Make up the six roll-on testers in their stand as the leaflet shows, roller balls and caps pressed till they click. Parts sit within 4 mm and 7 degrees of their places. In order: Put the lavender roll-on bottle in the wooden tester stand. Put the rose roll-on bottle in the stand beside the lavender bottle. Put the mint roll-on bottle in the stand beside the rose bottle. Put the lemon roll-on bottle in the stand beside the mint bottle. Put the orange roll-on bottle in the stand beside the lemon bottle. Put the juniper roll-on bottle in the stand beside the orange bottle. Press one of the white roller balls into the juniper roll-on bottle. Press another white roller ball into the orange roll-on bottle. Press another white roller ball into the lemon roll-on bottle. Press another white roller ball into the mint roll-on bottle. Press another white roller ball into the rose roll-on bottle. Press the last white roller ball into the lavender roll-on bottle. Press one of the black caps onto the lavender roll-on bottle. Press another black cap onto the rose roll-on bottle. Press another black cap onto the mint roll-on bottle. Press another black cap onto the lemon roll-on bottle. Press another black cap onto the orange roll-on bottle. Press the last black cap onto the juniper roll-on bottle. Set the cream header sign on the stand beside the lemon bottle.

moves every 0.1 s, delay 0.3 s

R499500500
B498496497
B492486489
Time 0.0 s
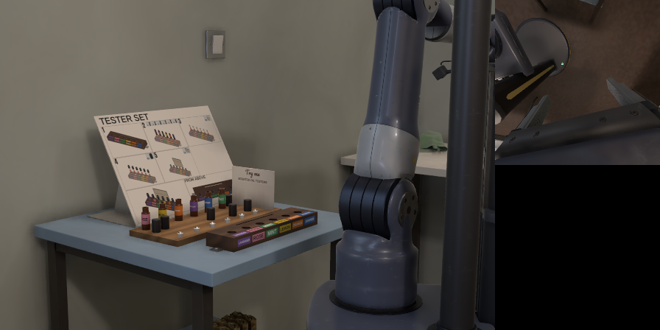C509 R627554634500600499515500599110e573481572

B485473478
B478461468
B473454462
R501500501 B471452460
B473454462
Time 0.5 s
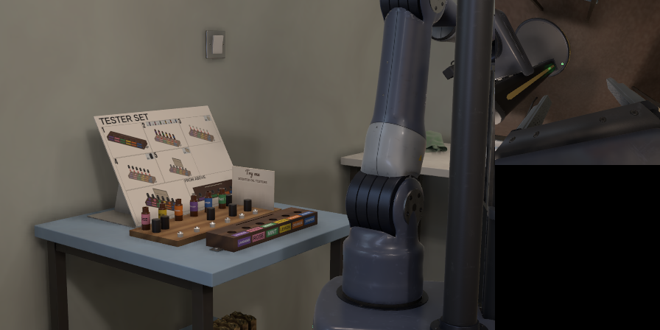C509 R639553640500600500521500598110e581481581

B477460467
B482469474
B489481484
hold
hold
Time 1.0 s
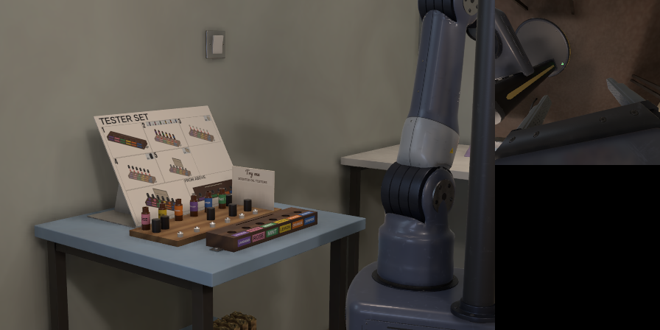C509 R667554652500600499533501594110e602481600

hold
hold
R484501504500501500460
R466501507500501501460
R453501509501502501460
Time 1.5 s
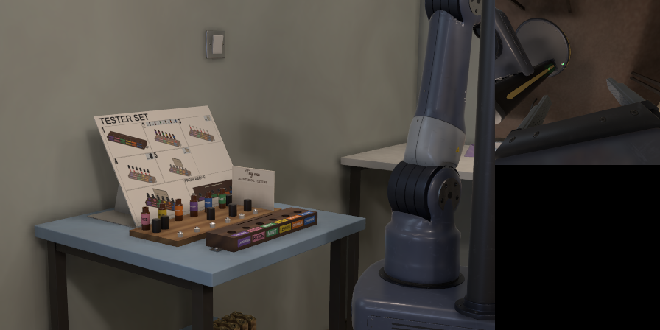C509 R669554652500600499534501594110e603481602

R449502510501502501460
R446501511501502502460
R445501511501502502460
R445501511500503502462
R446501511500503502500
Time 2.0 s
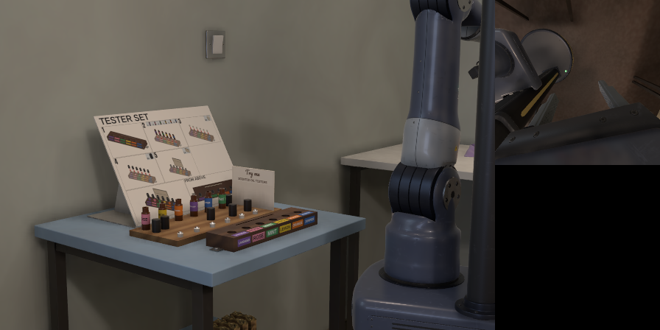C509 R645555657498600501538500593072e592479594

R445501512501502502500
R446501511501502502500
R445501511501502503500
R446500512501502503500
R446500512501502502500
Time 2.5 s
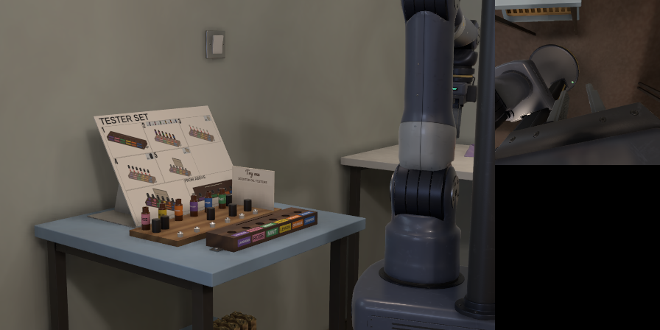C509 R616555663496600502542500591034e587479586

R446501511501503502500
R444501511501503503500
R444500512
R446500512501502502500
R445501512501503502500
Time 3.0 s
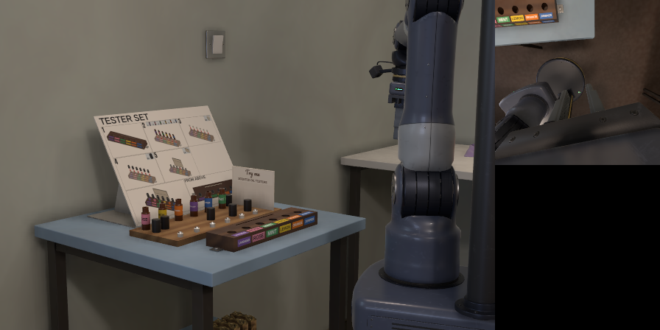C509 R587556669494600504546500589034e589479585

R445501512
R446501512500502501500
R445501512500502501500
R445501512500502501500
R446501511500503501500
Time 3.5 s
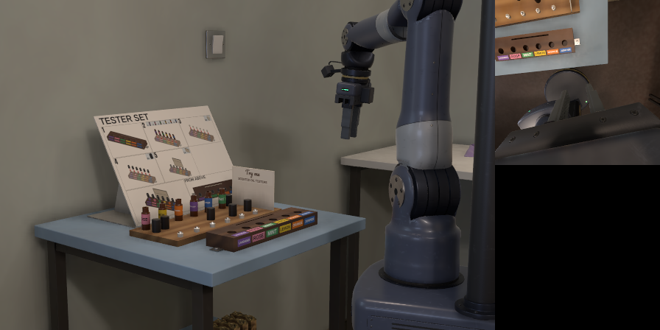C509 R558556675493600505549499587034e588479594

R446502511500503501500
R446502512500502501500
R446503512500502501500
R446503512500502501500
R446504512500502501500
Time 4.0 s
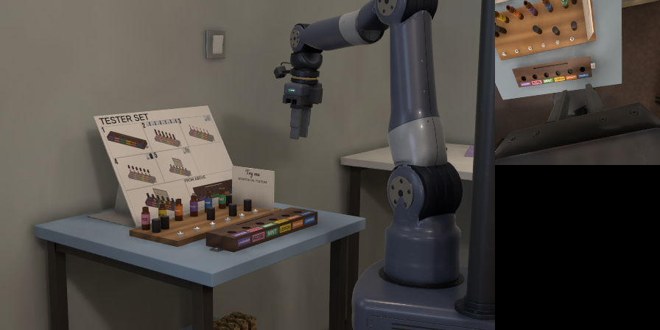C509 R529557681492600505553500585034e577481608

R448505511500502501500
R447506511500503501500
R448508511
R447510511501502500500
R449513510501502500500
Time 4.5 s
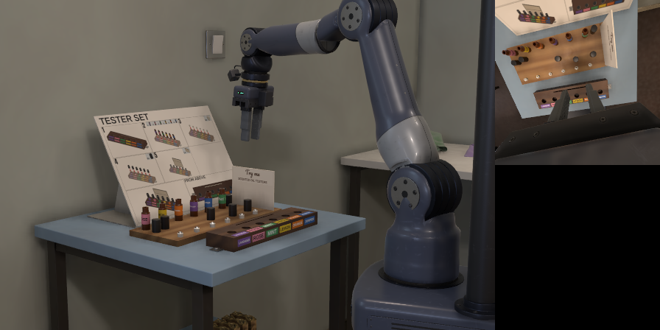C509 R500559687492600505557500582034e560489622

R452517509500502501500
R462523508500502501500
R474525506500502501500
R486522503
R496516501
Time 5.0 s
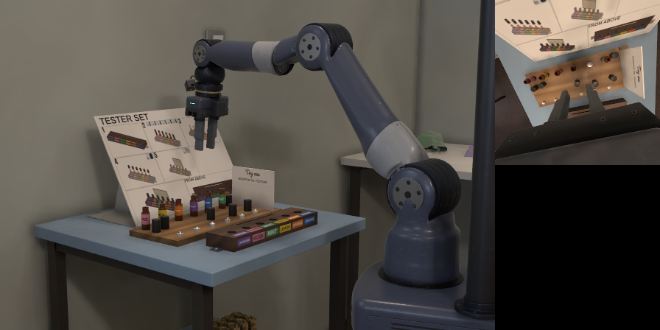C509 R474568693493600506560500580034e541505633

R501508500
hold
hold
hold
hold
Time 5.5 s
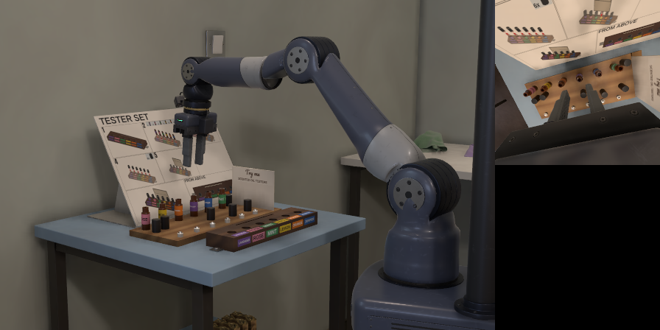C509 R470576693492600506561500579034e538509635

hold
R502498499
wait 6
R500513502500501500500
R499526504
R499534504
R500535502
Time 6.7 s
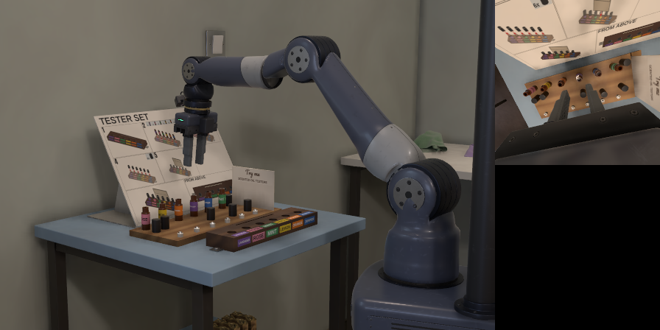C509 R470577694492600506561500579034e538509635

R500535500
R501533500
R501526500
R501519500
R501510499
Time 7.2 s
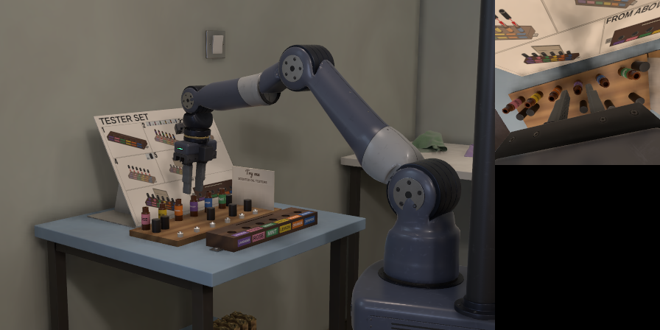C509 R469596695492600506561500579034e535514638

hold
hold
R500499500501500500466
hold
R501499499500500500500
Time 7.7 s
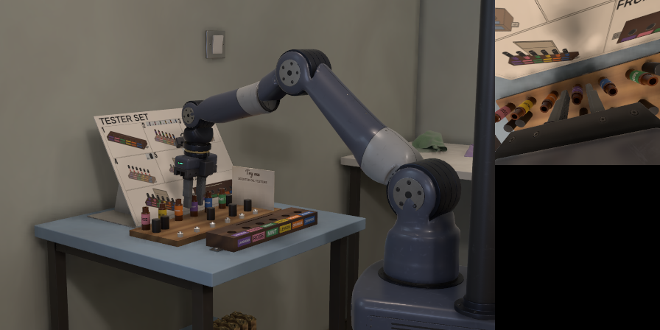C509 R470602695492600506561500579034e534515639

hold
R501499500
hold
hold
hold
R501489499
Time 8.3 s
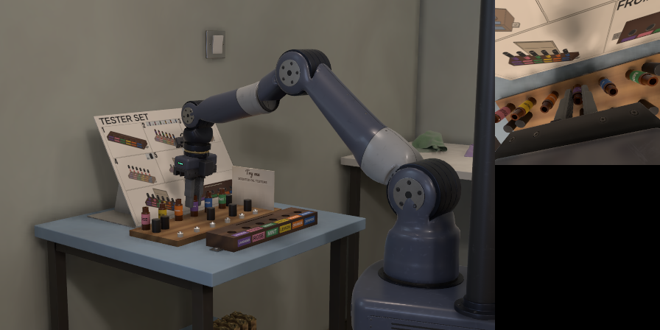C509 R470602695492600506561500579019e534515638

R502477498
R504467491
R508464482
R513465471500501500500
R517472463
R519478458
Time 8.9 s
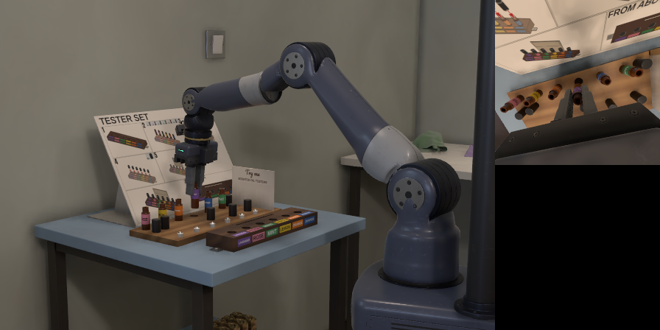C509 R471590691492599507561500579019e537508634

R520482456
R520487455
R521491454499501500500
R521495453
R521499454
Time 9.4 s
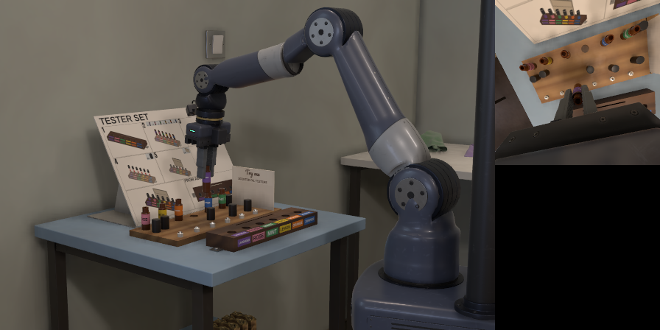C509 R481578669492599507562500578019e550492618

R520505455
R519512458500501499500
R515519467
R510522478
R506520489499500500500
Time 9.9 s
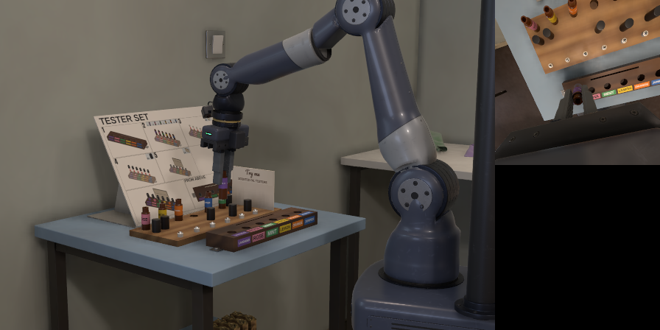C509 R492580644492599507563499577019e563484604

R503515496
R501508500
R500502500
hold
hold
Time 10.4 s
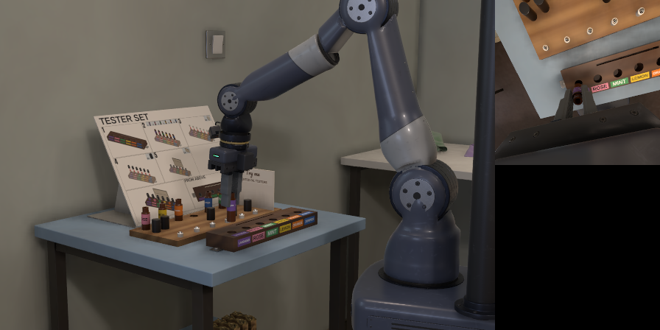C509 R495589638493600506563500577019e562484603

hold
hold
hold
R500500501
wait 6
R501501500
R501503500
R501505500
R501505500
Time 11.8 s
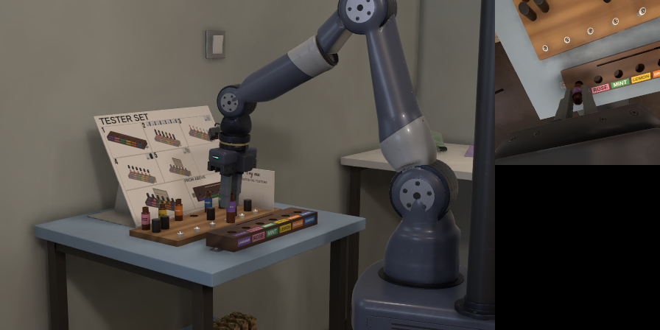C509 R494589638493600506563500577019e561484603

R501505500
R501505500
R501505500
R501505500
R501505500
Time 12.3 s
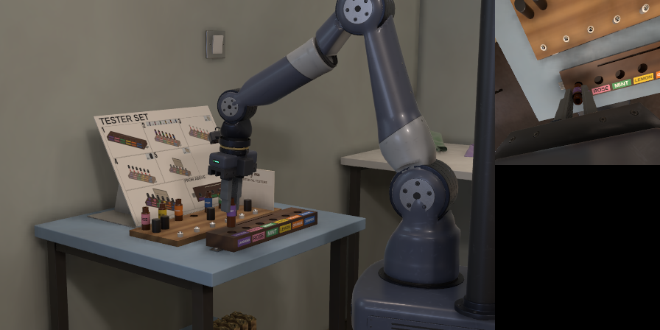C509 R495592638493600506563500577019e560484604

R501505500
R501505500
R501506500
R500506500
R500505500
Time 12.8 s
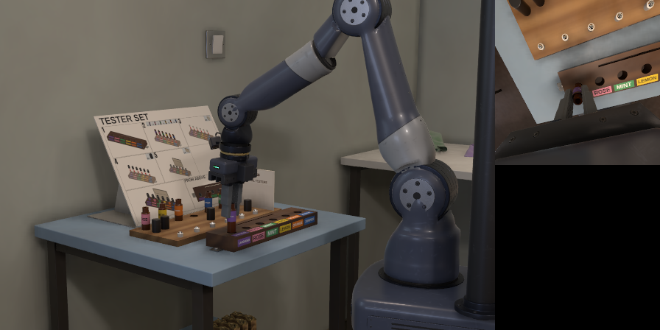C509 R495595638493600506563500577019e559485605

R500505500
R501505500
R501505500
R501505500
hold
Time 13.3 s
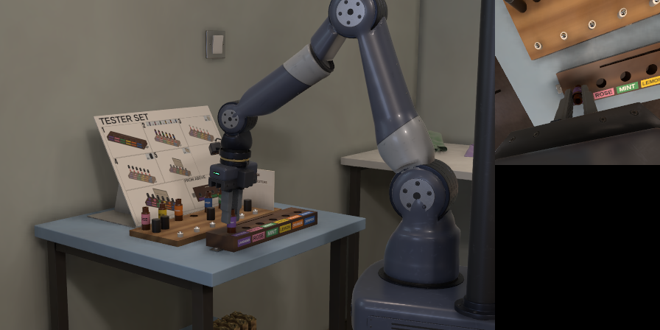C509 R495599638493600507563500577019e557486606

R500501500
hold
hold
R501500500500500501515
hold
hold
